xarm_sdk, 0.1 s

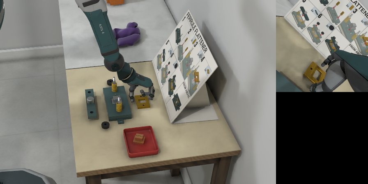R 640 63 23, 0 0 -100, 100 8 0, 41, tips 16 8 125, 15 85 126, 6 44 74. Base. Camera 469 -1228 1129, 9 77 -64, 99 -10 2
arm.set_servo_cartesian([639.7, 62.5, 23.0, 179.9, 0.0, 94.6])
arm.set_gripper_position(367)
arm.move_thumb(15.7, 8.0, 124.5)
arm.move_index(15.1, 85.2, 125.5)
arm.move_middle(5.9, 43.7, 74.0)
base.move(0.0, 0.0, 0.0)

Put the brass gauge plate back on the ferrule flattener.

arm.set_servo_cartesian([639.8, 62.6, 12.9, 179.8, 0.0, 94.6])
arm.set_gripper_position(363)
arm.move_thumb(15.7, 8.1, 124.5)
arm.move_index(15.1, 85.6, 125.9)
arm.move_middle(5.8, 43.7, 74.1)
